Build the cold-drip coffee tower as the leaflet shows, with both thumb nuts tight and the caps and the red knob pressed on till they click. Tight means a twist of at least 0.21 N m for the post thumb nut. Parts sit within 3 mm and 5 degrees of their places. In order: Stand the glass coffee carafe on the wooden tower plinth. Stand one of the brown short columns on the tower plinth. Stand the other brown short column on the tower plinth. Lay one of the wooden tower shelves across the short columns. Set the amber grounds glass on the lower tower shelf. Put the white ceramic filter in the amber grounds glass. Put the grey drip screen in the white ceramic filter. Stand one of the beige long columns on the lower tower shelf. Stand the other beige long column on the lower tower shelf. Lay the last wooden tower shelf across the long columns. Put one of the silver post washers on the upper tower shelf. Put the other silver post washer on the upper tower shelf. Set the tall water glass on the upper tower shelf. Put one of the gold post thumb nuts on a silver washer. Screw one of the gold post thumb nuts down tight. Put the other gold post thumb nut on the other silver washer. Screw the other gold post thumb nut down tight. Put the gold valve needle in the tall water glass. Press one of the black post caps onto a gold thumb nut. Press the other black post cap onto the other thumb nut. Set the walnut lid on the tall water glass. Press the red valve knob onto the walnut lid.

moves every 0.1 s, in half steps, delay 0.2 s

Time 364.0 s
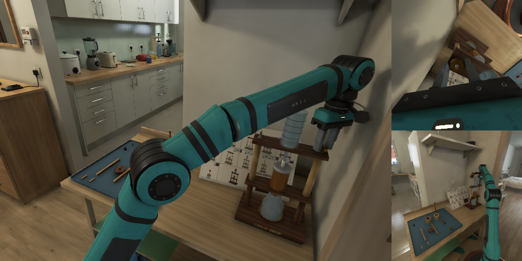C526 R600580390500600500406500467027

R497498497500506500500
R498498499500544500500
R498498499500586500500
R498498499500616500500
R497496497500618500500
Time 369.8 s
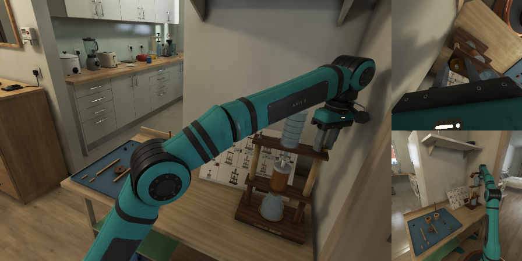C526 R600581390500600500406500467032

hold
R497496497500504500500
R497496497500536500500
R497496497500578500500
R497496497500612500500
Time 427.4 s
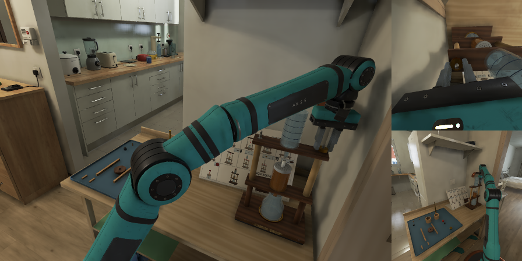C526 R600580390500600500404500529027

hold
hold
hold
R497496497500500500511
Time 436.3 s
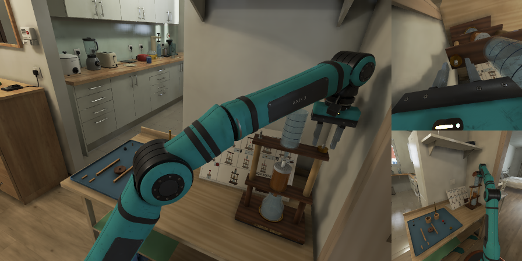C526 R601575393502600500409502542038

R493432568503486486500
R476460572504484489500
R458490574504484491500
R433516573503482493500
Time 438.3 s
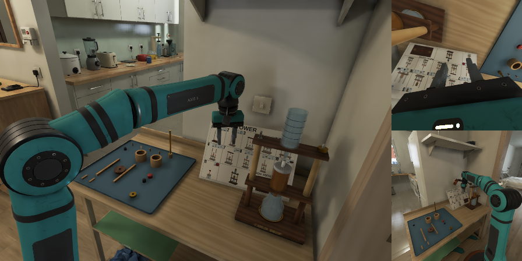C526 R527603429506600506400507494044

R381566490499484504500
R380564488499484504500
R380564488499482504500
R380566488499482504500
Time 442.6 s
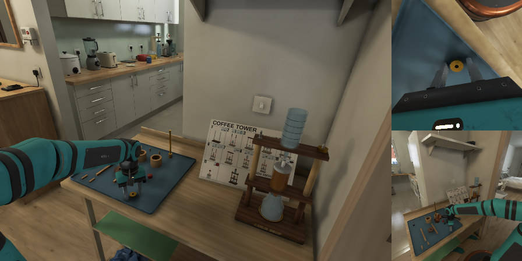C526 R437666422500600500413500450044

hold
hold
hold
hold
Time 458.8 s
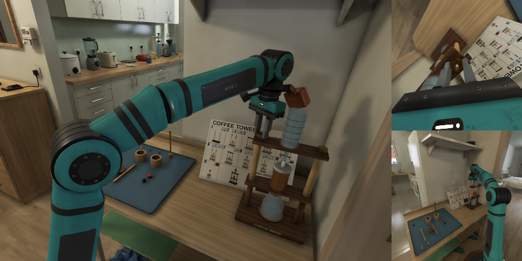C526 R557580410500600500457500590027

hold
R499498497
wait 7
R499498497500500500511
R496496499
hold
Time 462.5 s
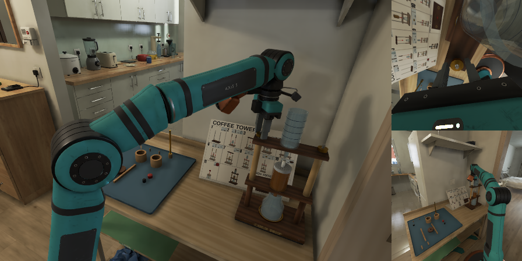C526 R557580410499600500516500401030

R498496499500514500500
R498496499500556500500
R498496499500598500500
R498496499500626500500
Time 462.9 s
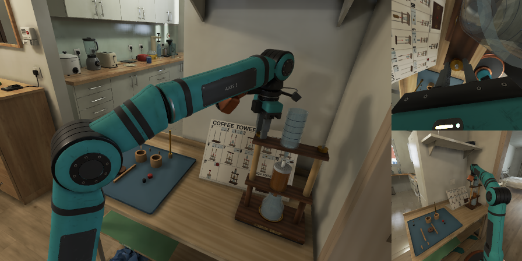C526 R557580410499600500512500401029

R498496499500634500500
R498496499500636500500
R498496499500636500500
R498496499500634500500
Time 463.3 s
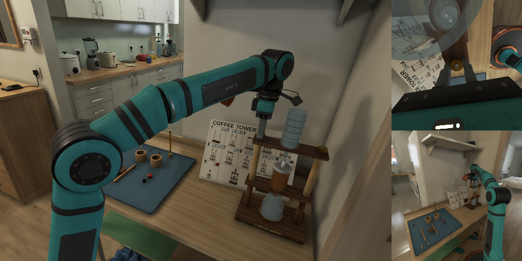C526 R557580410499600500442500418029

R498496499500634500500
R498496499500634500500
R498496499501636498500
R498496499501636498500
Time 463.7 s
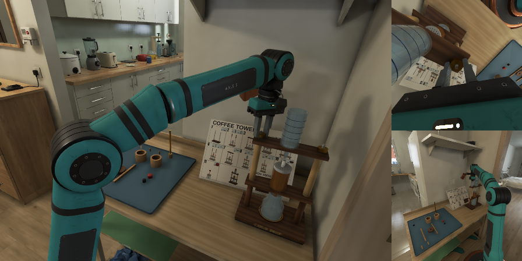C526 R557580410500600500401500486029

R498496499501636498500
R498496499501636498500
R498496499501622498500
R498496499501580498500
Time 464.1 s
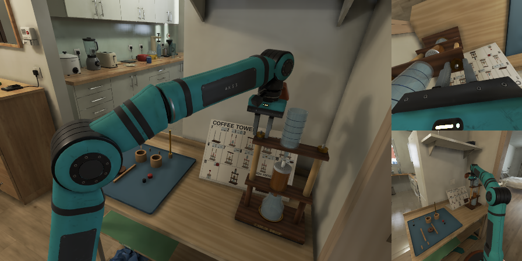C526 R557580410500600500423500564029

hold
hold
R496496499500502500500
hold
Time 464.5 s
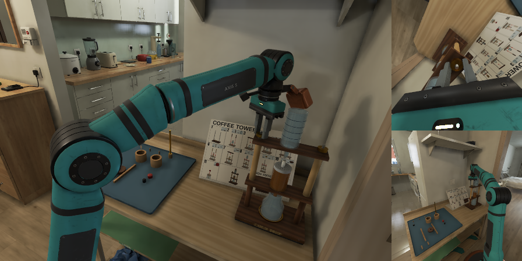C526 R557580410500600500458500591029

hold
R496496499500500500510
hold
hold
hold
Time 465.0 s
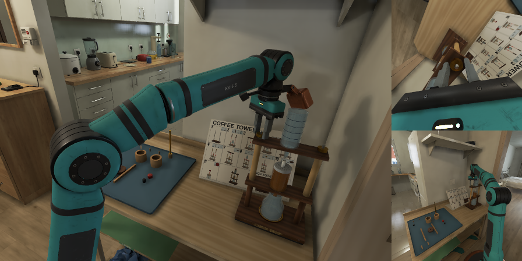C526 R557580410500600500459500591039

R499496497500488500500
R499496497500446500500
R499498497500402500500
R498498499501374498500
R496498499500368500500
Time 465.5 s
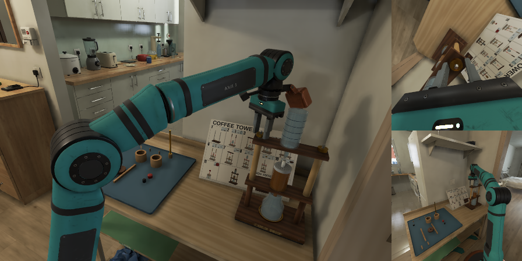C526 R557580410500600500443500583039

R496496499502366501500
R497496497500366500500
R499496497502366501500
R497496497500366500500
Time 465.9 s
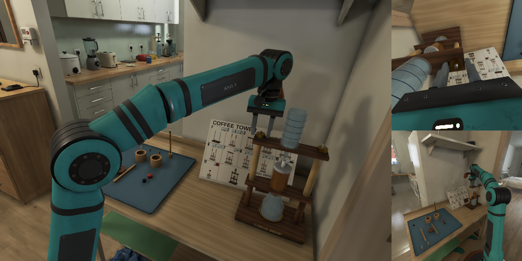C526 R557580410500600500401500516039

R499498497500366500500
R499498497500366500500
R499498497500366500500
R497496497499366502500
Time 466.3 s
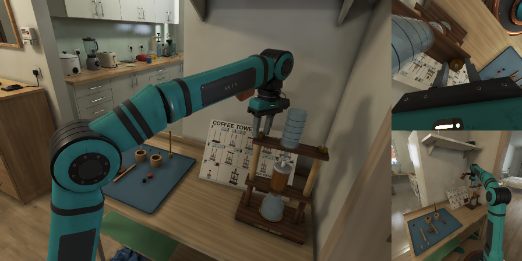C526 R557580410500600501421501438039

R497496497499366502500
R496496499500380500500
R498498499500422500500
R498498499498464499500
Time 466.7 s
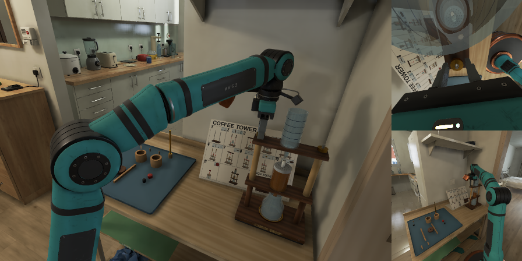C526 R557580410499600501492500400039

hold
hold
hold
R497496497500502500480
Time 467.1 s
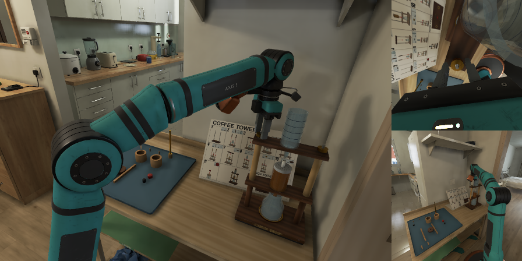C526 R557580410499600500517500401039

hold
hold
hold
R498498499500514500500
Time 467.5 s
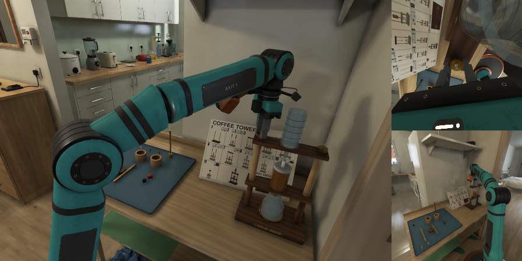C526 R557580410499600500516500401029

R498498499501554498500
R498498499501596498500
R498498499500624500500
R498498499502632501500
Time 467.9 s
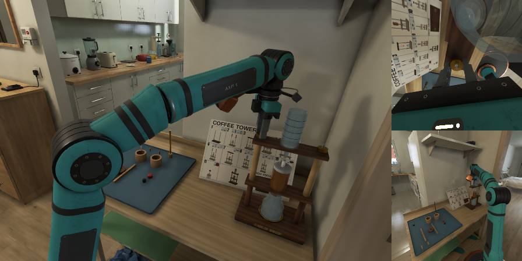C526 R557580410500600500489500401029

R498498499502634501500
R498496499501634498500
R498496499501634498500
R498496499501634498500
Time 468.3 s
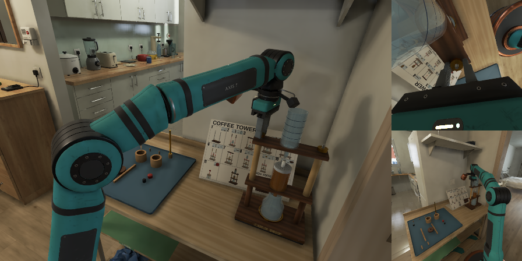C526 R557580410499600500420499440029

R498496499501634498500
R498496499501634498500
R498496499501634498500
R498496499501634498500
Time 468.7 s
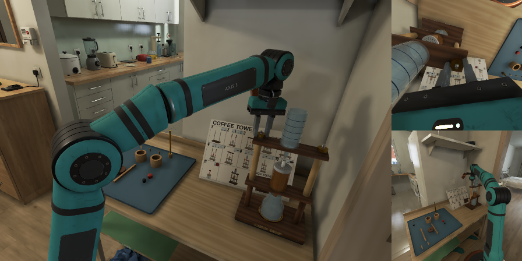C526 R557580410500600500402500518029

R498496499501634498500
R498496499501620498500
R498496499501580498500
hold
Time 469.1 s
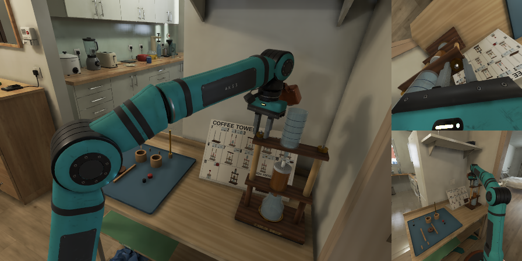C526 R557580410500600500445500583029

hold
hold
R499498497500500500500
hold
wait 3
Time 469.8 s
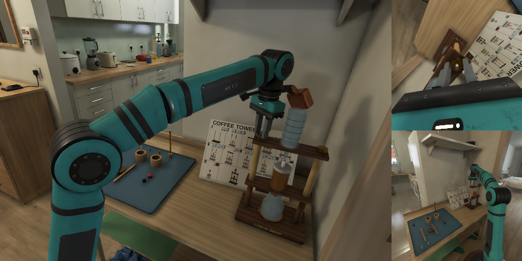C526 R557580410500600500460500592029

R499498497500500500500
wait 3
R499496497500498500510
R496496499501498498509
hold
hold
R497496497500482500500
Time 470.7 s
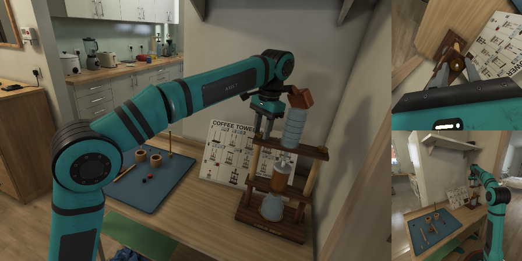C526 R557580410500600500460500591038

R499498497500440500500
R499498497500398500500
R496496499500372500500
R496496499500366500500
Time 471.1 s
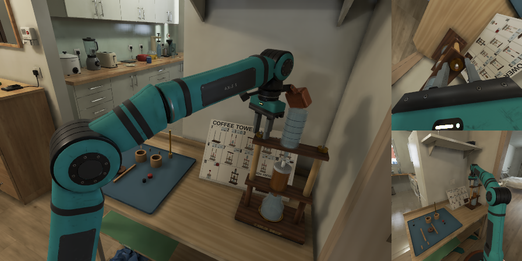C526 R557580410500600500442500582038

R496496499500366500500
R499498497500366500500
R499498497500366500500
R499498497502366501500
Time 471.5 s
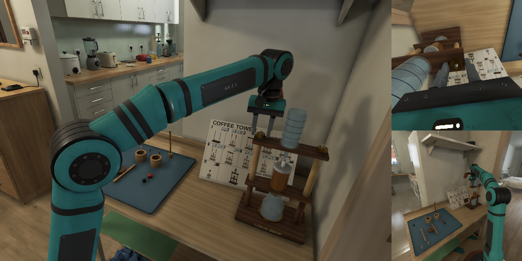C526 R557580410500600500401500514038

R497496497502366501500
R497496497500366500500
R497496497500366500500
R498498499498366499500
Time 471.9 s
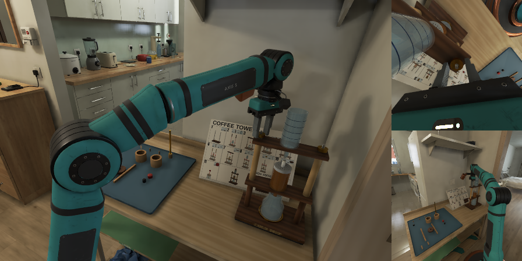C526 R557580410500600501423501437038

R499498497499368502500
R499498497500384500500
R497496497500426500500
hold
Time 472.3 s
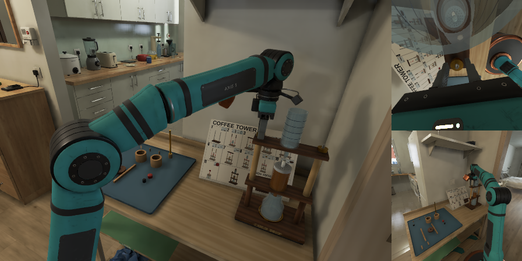C526 R557580410500600500493500400038

R496496499498494499500
hold
hold
R499498497500500500481
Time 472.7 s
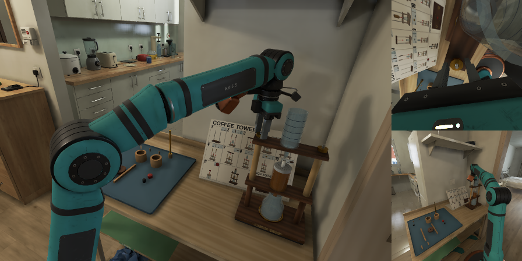C526 R557580410500600500516500401038

hold
hold
hold
R498496499500518500500
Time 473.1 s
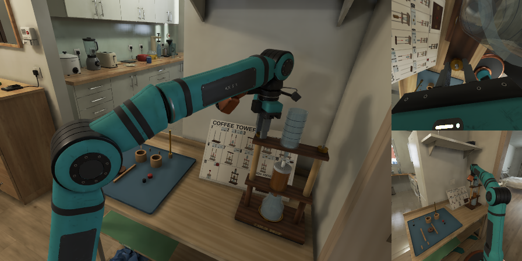C526 R557580410500600500516500401027

R498496499500560500500
R498496499500602500500
R498496499500626500500
R498496499500634500500
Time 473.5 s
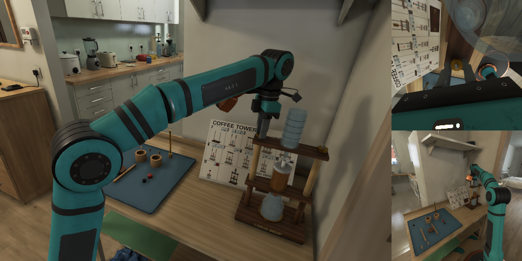C526 R557580410499600500487500401027

R498496499500634500500
R498496499501634498500
R498496499501634498500
R498496499501636498500
